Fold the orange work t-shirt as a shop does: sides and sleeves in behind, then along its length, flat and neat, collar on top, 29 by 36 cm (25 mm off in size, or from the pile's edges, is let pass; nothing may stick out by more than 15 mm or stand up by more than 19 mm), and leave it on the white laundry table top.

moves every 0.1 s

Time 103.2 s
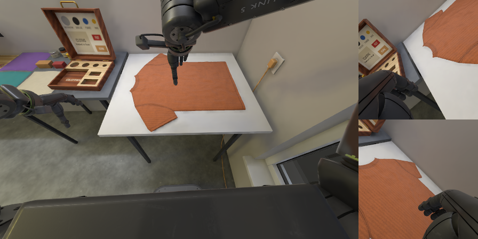C556 R496563339500600500493500600081t513490603i518589604m503590605r489590602l476588586e569498295 L404589315500600500506500400081t513510603i518411604m503410605r489410602l476412586e376530224 E497556

B488516494
hold
hold
hold
hold
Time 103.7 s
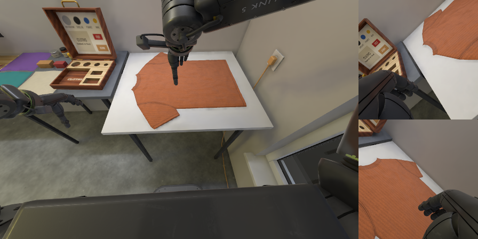C557 R496563339500600500494500600081t513490603i518589604m503590605r489590602l476588586e568498294 L404589314500600500506500400081t513510603i518411604m503410605r489410602l476412586e375530223 E497556

hold
hold
hold
hold
hold
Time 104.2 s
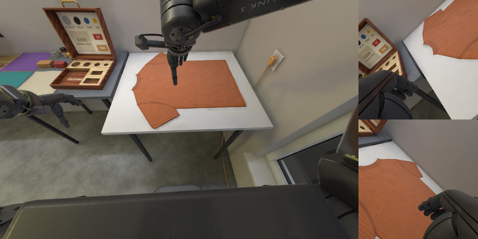C557 R496563339500600500493500600081t513490603i518589604m503590605r489590602l476588586e568498295 L404589314500600500507500400081t513510603i518411604m503410605r489410602l476412586e375529223 E497556

hold
hold
hold
R501495499e500496501 L501495499e500497501
R501488499e500489501 L501487499e500489501
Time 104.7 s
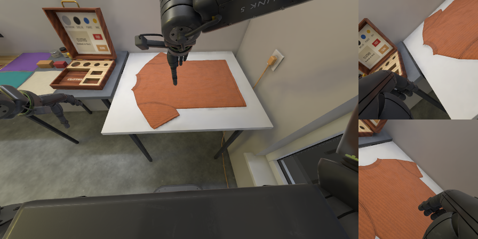C557 R496562339500600500493500600081t513490603i518589604m503590605r489590602l476588586e568498294 L403589314500600500507500400081t513510603i518411604m503410605r489410602l476412586e375529223 E497556

R501478499e500480500 L501478499e500481501
R501470499e500475499 L501470499e500475500
R502467499e500473499 L501467499e500474500
R502471499e500474500 L501470499e500474500
R501473499e500475501 L501473499e500475501
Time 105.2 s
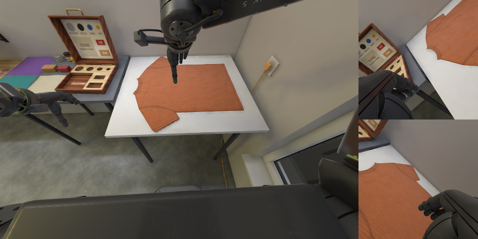C557 R496561339500600500493500600081t513490603i518589604m503590605r489590602l476588586e568497294 L403587314500600500507500400081t513510603i518411604m503410605r489410602l476412586e376529223 E497556

R501474499e499475501 L501474499e500475501
R501474499e499475501 L501474499e500475501
R501477499e499475501 L501476499e499476501
R501483499e498478502 L501482498e499479502
hold
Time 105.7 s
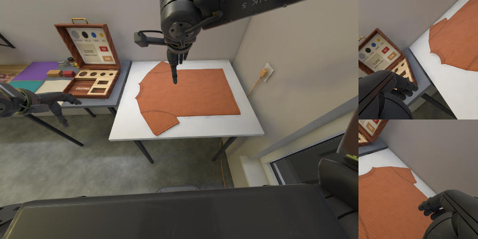C557 R495562339500600500493500600081t513490603i518589604m503590605r489590602l476588586e568498294 L403588314500600500507500400081t513510603i518411604m503410605r489410602l476412586e375529223 E497556

L501497499
hold
hold
hold
R508504500t500501501i500499501m500498500r500498500l500499501 L506502500t500499501i500501501m500502500r500502500l500501501
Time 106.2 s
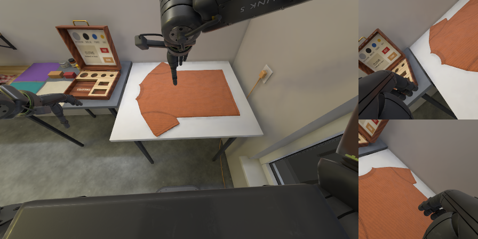C557 R495563339500600500493500600081t513490603i518589604m503590605r489590602l476588586e568498294 L403589314500600500507500400081t513510603i518411604m503410605r489410602l476412586e375529223 E497556

R515510503t500507501i500493501m500493500r500493500l500495503 L510506501t500493501i500507501m500507500r500507500l500505503
R522516505t500511501i500488501m500488500r500488500l500491504 L515510503t500489501i500512501m500512500r500512500l500509504
R525519508t500514501i500490500m500488500r500488500l501491504 L517512503t500485501i500510500m500512500r500512500l501509504
R528522508t500513500m500488500r500488500l501492503 L519514504t500487500m500512500r500512500l501508503
R530525509t500512500i500493499m500488500r500488500l500491502 L521516504t500488500i500507499m500512500r500512500l500509502
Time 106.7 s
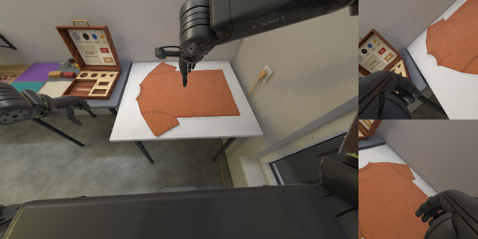C557 R505570342500600500493500600056t513506605i518575606m503574605r490574602l477577591e574501295 L410594316500600500507500400056t513494605i518425605m503426605r490426602l477423591e373536228 E497556

R532527509t500505500i500490500m500490500r500494500l500491501 L523518505t500495500i500510500m500507500r500506500l500509501
R534528510t500505500i500496500m500495500r500495500 L524519505t500495500i500505500m500505500r500505500
R537530510t500503500i500495500m500497500r500497500l500496500 L525520505i500505500m500503500r500503500l500504500
R539531511t500505500i500498500e530528504 L526521506t500495500i500501500m500502500
R541533512t501518497i500490499m500495499l500499500e536537504 L528522506t501482497i500509499m500505499l500501500
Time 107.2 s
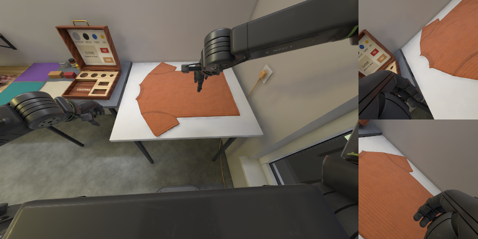C557 R519583347500600500493500600039t513514605i518566606m503565605r490566602l477567592e586510297 L420603319500600500507500400040t513486605i518433605m503434605r490434602l477433592e371553237 E497556

R542534513t500504500i500497500m500499500e537543503 L529522506t500497500i500503500m500501500
R543536513t500497500i500501500m500501500e539547499 L530523506t500504500i501500500
R544536513e535544495 L530523507i500497500e514545526
R544537513i500502500e533545491 L530524507e515536526
R544537513 L531525507e515528528
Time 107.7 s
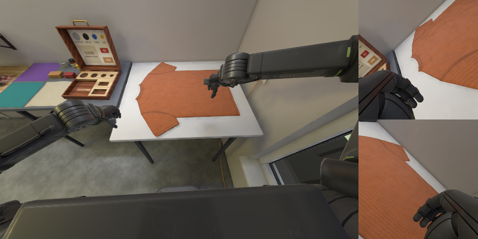C557 R537599353500600499493501600039t513514604i518565605m503565605r490566602l477567592e601528296 L432614322500600500507500400039t513487604i518435605m503435605r490434602l477433592e375574247 E497556

R544537513e526537487 L531525507e515521528
R545537513t500499500e523534486 L531525507e515517528
R545537513 L530524507e516516527
R544536513 L530524506e517516526
R543536513e511523490 L528524506e518516525
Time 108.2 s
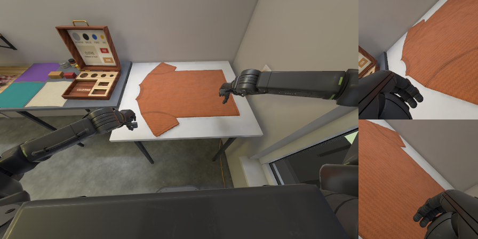C557 R554614359500600499493501600039t513513604i518565605m503566605r490566602l477567592e611542291 L444624326500600500507500400040t513487604i518435605m503435605r490434602l477433592e382582259 E497556

R542535513e510524491 L528524506e519518522
R541534513 L527523506
R539532512 L527522506
R538531511 L526521506
R536530511501500500500 L524520506
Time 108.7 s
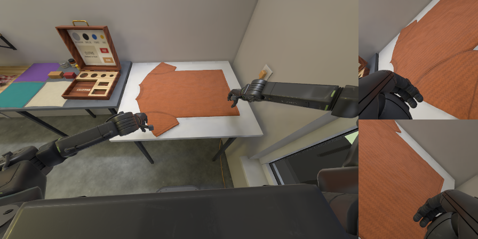C557 R573630366500600499493501600040t513513604i518565605m503566605r490566602l477567592e614550288 L456635329500600500507500400040t513487604i518435605m503435605r490434602l477433592e390590267 E497556

R533528510 L522519505
R531526510e498517502 L521518504
R529524509e497516503 L519516504
R527522508e496513504 L518515504
R523519507e494507506 L516513504
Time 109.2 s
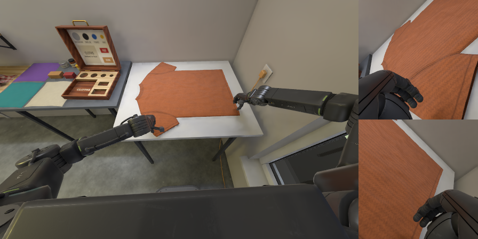C557 R586641370500600500493500600040t513513604i518565605m503566605r490566602l477567592e613556288 L465642332500600500507500400040t513487604i518435605m503435605r490434602l477433592e398597272 E497556

R519516506 L513511502
R512510503 L508507501
R506504501
L501500499
hold
hold
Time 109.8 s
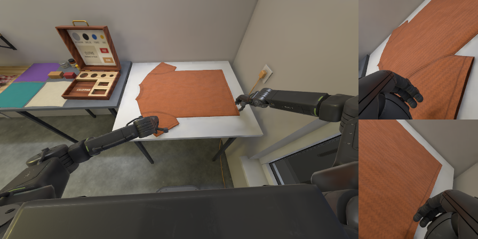C557 R591645372500600500493500600040t513513604i518565605m503566605r490566602l477567592e612558290 L468645332500600500507500400040t513487604i518435605m503435605r490434602l477433592e402600273 E497556

hold
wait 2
R498498498
L498499499
hold
hold
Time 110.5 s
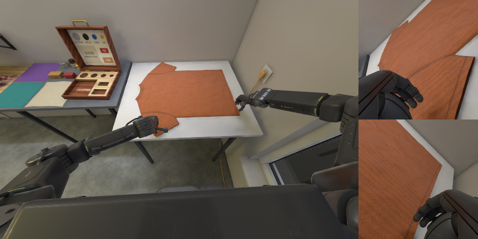C557 R590645372500600500493500600040t513513604i518565605m503566605r490566602l477567592e612558290 L468645332500600500507500400040t513487604i518435605m503435605r490434602l477433592e402599273 E497556

hold
R499503499 L499504500
R499508500 L498509501
R498513500 L497514502
R498516501500501500500 L496517503
R498517502 L496518503500501500500
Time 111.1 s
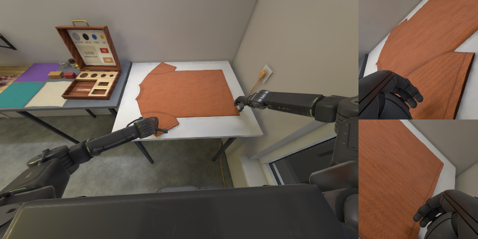C557 R590649372500600500493500600040t513513604i518565605m503566605r490566602l477567592e610560291 L467649333500600500507500400040t513487604i518435605m503435605r490434602l477433592e402600272 E497556

R499518502 L496519504
R498516501 L496516503e501501501
R498513501 L496514503
R499508500
L498504500
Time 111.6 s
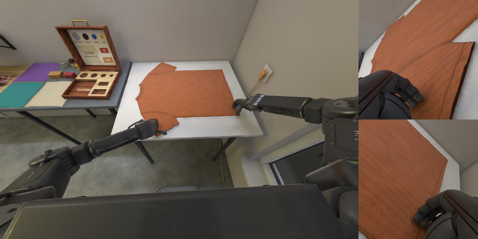C557 R590655373500600500494500600040t513513604i518565605m503566605r490566602l477567592e607564293 L466655335500600500506500400040t513487604i518435605m503435605r490434602l477433592e402601271 E497556

hold
hold
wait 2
R499501498 L500501499
L500502499
R499502499 L500503499
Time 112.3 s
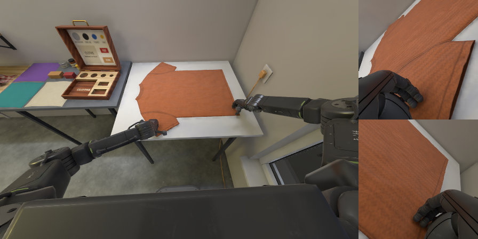C557 R590656373500600500494500600040t513513604i518565605m503566605r490566602l477567592e607565294 L466656335500600500506500400040t513487604i518435605m503435605r490434602l477433592e402601271 E497556

R499502499
R499502499 L499502499
R499502498 L499502499
R499502499 L499503499
R499502499 L500503499
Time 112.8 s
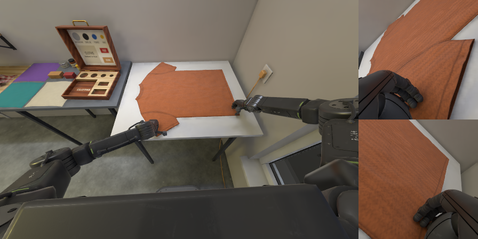C557 R590657373500600500494500600040t513513604i518566605m503566605r490566602l477567592e606565294 L466657335500600500506500400040t513487604i518435605m503435605r490434602l477433592e403602271 E497556

R499502499 Lm500499500
hold
hold
Rt500505500i500495500m500495500r500495500l500495500 Lt500495500i500504500m500504500r500505500l500505500
L499502499
Ri500495500r500495500l500495500 Lr500505500l500505500
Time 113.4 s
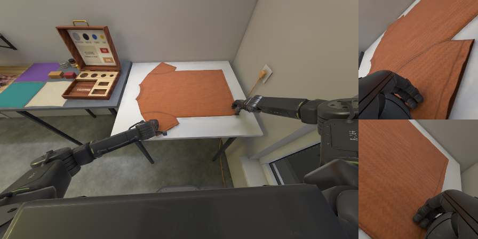C557 R590657374500600501494499600034t513516604i517563605m503563605r490563602l477564592e606566295 L466657336500600500506500400036t513485604i517437605m503437605r490437602l477436592e403602272 E497556

R500502498t500504500i500495500m500496500r500495500l500495500 Lt500496500i500504500m500504500r500505500l500505500
Rt500504500i500495500m500496500r500495500l500495500 Lt500496500i500504500r500505500l500505500
Rt500504500i500495500m500496500r500495500l500495500 Lt500496500i500504500m500504500r500505500l500505500
Rt500504500i500495500m500496500r500494500l500495500 Lt500496500i500504500m500504500r500505500l500505500
R500501498t500504500i500494500m500496500r500494500l500495500 L500501499t500495500i500504500r500505500l500505500
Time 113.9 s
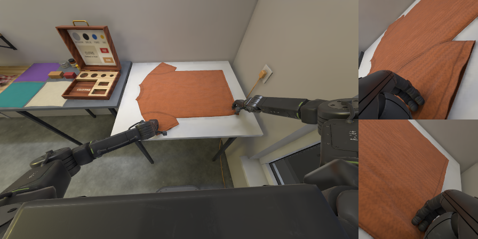C557 R590657374500600501494499600024t513521604i517558605m503558605r490555602l477557592e606566295 L466657335500600500506500400028t513481605i517441605m503441605r490444602l477443592e403602272 E497556

Rt500504500i500494500m500496500r500494500l500495500 L500502499i500504500m500504500r500505500l500505500
R500502498t500504500i500494500m500495500r500494500l500495500 Lt500495500i500504500m500504500r500505500l500505500
Rt500504500i500494500m500495500r500494500l500495500 Lt500495500i500504500m500504500r500505500l500505500
Rt500505500i500493500m500495500r500494500l500495500 Lt500495500i500505500m500504500r500505500l500505500
R499502498t500505500i500493499m500495500r500494500l500495500 Lt500494500i500505500m500504500r500506500l500505500
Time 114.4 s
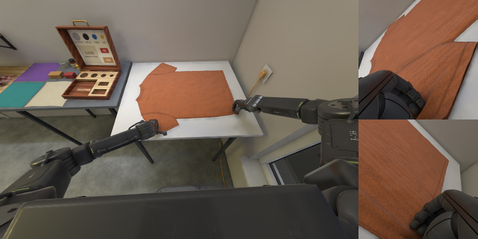C557 R590657374500600501494499600012t513527605i518551606m503551605r489546603l476549592e607566294 L466657336500600500506500400017t513476605i517446605m503446605r490452602l476451592e403602272 E497556

Rt500505500i500492499m500495500r500494499l501495500 Lt500494500i500505500m500504500r500506500l501505500
Rt500505500i500493499m500495500r500494499l501495500 Lt500494500i500505500m500504500r500506500l501505500
R500501498t500506500i500494500m500495500l500495500 Lt500494500i500505500m500504500r500506500l500505500
Rt500507500i500494499m500495500r500497500l500496500 Lt500494500i500506500m500505501l500504500
Rt500508499i500493498m500494499l500497500 L500502498t500493499i500506499m500505500l500503500
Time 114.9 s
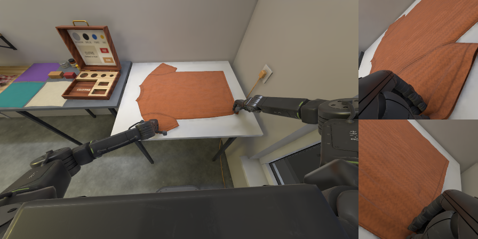C557 R590657374500600500494500600002t513530606i518545606m503545606r489539602l476541592e607566294 L466657336500600500506500400004t513469605i517452606m503452605r489461603l476459592e403602272 E497556

Rt500504499m500494500 Lt500492499i500507499m500505500
Ri499496499m500493499 Lt500492499i500507499m500506499
Rt501522492i498489496m501495497 Lt500497499i500506499m500506499
Rt504537482i497482491m501492494 L499502499t501487496i499507498m500504498
Rt507547471i497475486m501489492 Lt503471487i498515493m501508495
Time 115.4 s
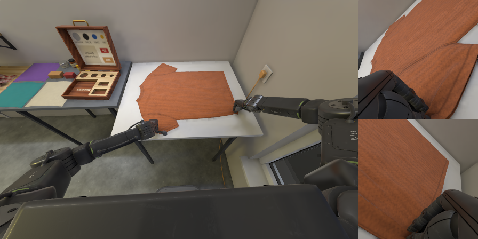C557 R590657373500600500494500600000t513532606i518544606m503543606r489538602l477540592e607565294 L466657336500600500506500400000t512468606i518456606m503456606r489462603l477460592e403602272 E497556

Lt506457475i497522488m501511493
Rt506544471 Lt507454471i496525487m501513493
L500502499i495523487
hold
Li496525487
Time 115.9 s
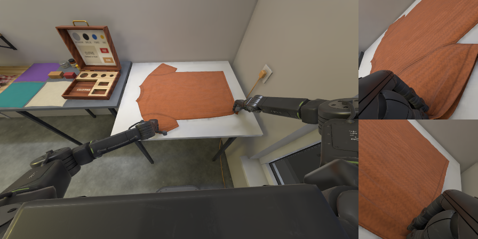C557 R590657373500600500494500600000t513533606i519544606m505543606r489538602l477540592e606565295 L466657336500600500506500400000t511465605i518455606m503455606r489462603l477460592e403602272 E497556

L499502499t508457472
hold
hold
hold
R499501499
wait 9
R500499498501501500500 L499499498501500500500
R500496497502501500500 L499496496502500501500
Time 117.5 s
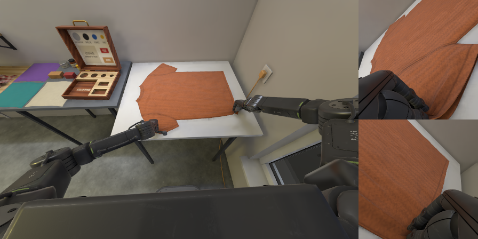C557 R590657373500600500494500600000t513533606i519544606m505543606r489538602l477540592e607566294 L466657335500600500506500400000t511465605i519456606m503455606r489462603l477460592e403602272 E497556

R500492495504501500500 L499493494504500501500t508457472
R499489493505500500500 L499490493505500501500
R499489491506500500500 L500490491506500500500i496525486
R499490490507500500500 L500491490507500500500
R500493488507500500500 L500493488507500500500
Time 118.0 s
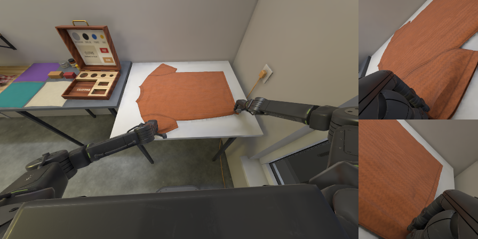C557 R590653371500600507495493600000t513534606i519544606m505543606r489538602l477540592e612567287 L466653333499600508506508400000t511463605i519455606m503455606r489462603l477460592e401602269 E497556

R500494487508500500500 L499494487508500500500
R500495486508500500500 L499496485508500501500
R498495484508500501500 L500496484508500500500
R494497484508499502500e509522471 L501497483508501500500
R497497483508499501500e508533462 L500497483508500500500
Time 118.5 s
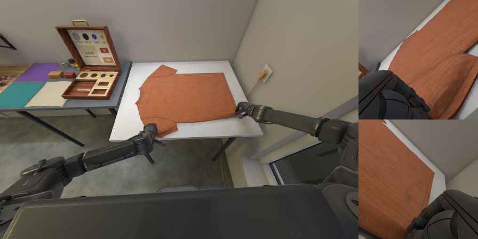C557 R589651365499598519495481598000t513534605i519544606m505543606r489538602l477540592e617571277 L466651327499598519505519402000t511463605i519455606m503454606r489462603l477460592e399603263 E497556

R499497483507500500500e504541457 L500498483507500501500
R505496483507501500500e501541456 L500499483506500500500
R505497484506501500500e497537461 L500499485505500500500
R505499486505501500500e495531467 L500500487505500500500
R504500490e495520479 L500499491
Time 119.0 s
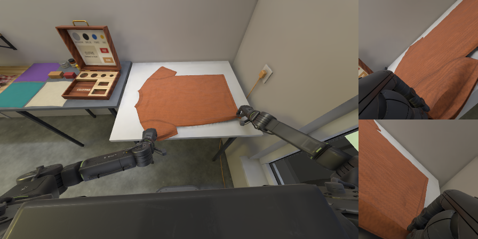C557 R590650359498596528495472596000t513534605i519544606m505543606r489538602l477540592e618586260 L466650321498596528505528404000t511462605i519456606m503454606r489462603l477460592e397605259 E497556

hold
hold
hold
hold
hold
hold
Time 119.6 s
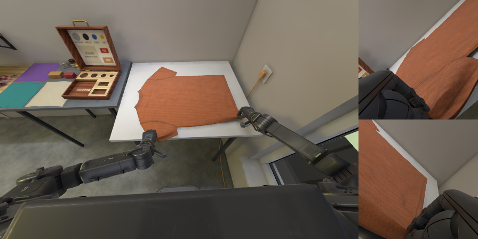C557 R590651358499596529495471596000t513534605i519544606m505543606r489538602l477540592e618589258 L466650320498596529505529405000t511462605i519456606m503454606r489462603l477460592e397605258 E497556

B496500500
B484500500
B468500500
B455500500
B449500500
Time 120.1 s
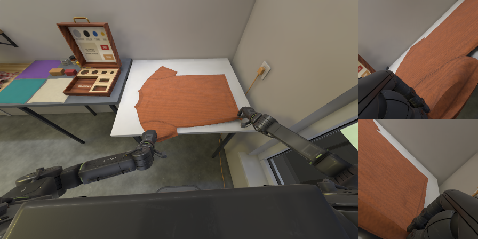C557 R591651357499596528495472596000t513534605i519544606m505543606r489538602l477540592e618589255 L466651319498596529505529404000t511462605i519456606m503454606r489462603l477460592e397605256 E497556

R499498497501500500500 B452500499
B464500499
B481500500
hold
hold
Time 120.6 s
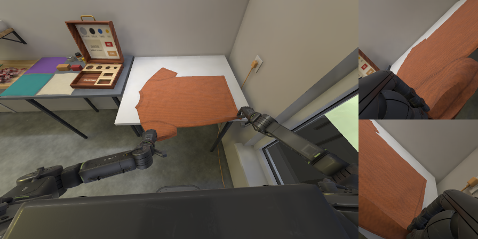C556 R590650359498596530495470595000t513534605i519544606m505543606r489538602l477540592e617590259 L466650321498595530505530405000t511462605i519456606m503454606r489462603l477460592e397605260 E497556

hold
hold
hold
hold
hold
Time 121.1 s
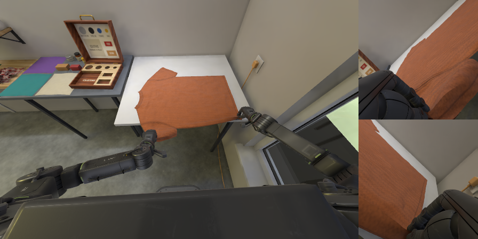C556 R590651359499596529495471595000t513534605i519544606m505543606r489538602l477540592e618589258 L466650320498596530505530405000t511462605i519456606m503454606r489462603l477460592e397605258 E497556

hold
hold
hold
hold
hold
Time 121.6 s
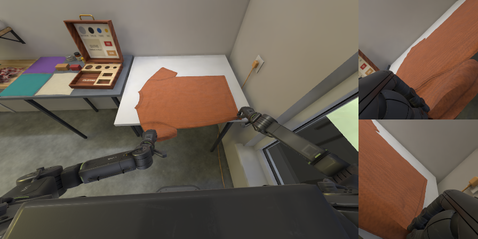C557 R590651358499596529495471596000t513534605i519544606m505543606r489538602l477540592e618589258 L466650320498596529505529405000t511462605i519456606m503454606r490462603l477460592e397605258 E497556

hold
R500496501499500500500 L499492502499500500500
R500493503498499500500 L499485505497500500500
R500491504496499500500 L499477507496500499500
R500491504495500500500 L499474509495500499500
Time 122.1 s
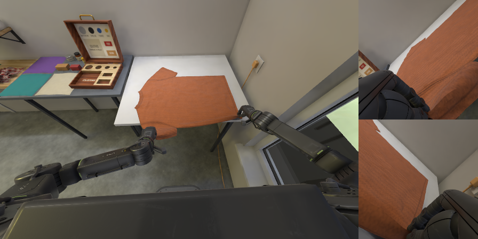C557 R590649360498596526494474596000t513534605i519544606m505543606r489538602l477540592e618587259 L466645322498597526505526404000t511462605i519456606m503454606r490462603l477460592e397604260 E497556

R500492504495500500500 L501472510495500499500e507507498
R500492504495500499500 L504471512496501499500e533540469
R500493503495500499500 L504471513496501500500e574571437
R499494503495500500500 L498474514496500500500e621578425
R500494504495500500500 L491479514495498501500e657558434
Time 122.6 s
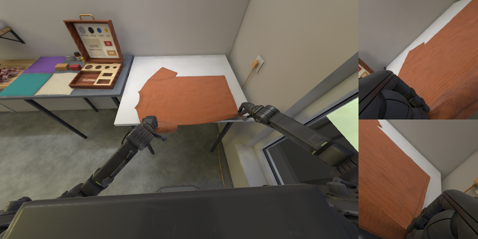C557 R591646361499598519495481598000t513534605i519544606m505543606r489538602l477540592e619584263 L469632328501598520504520402000t511462605i519456606m503454606r490462603l477460592e417621247 E497556

R500495505495500500500 L489485511495497501500e663526458
R500494507494500500500 L492493506495498502500e620503481
R498494507493500500500 Le565496494
R497494505
hold
